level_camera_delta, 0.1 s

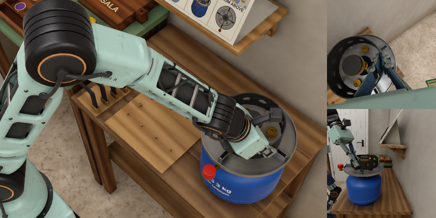R 226 949 539, 51 84 20, 39 -2 -92, 4. Camera 1214, -2 82 57, 100 2 0

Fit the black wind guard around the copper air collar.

R500505500500500500496
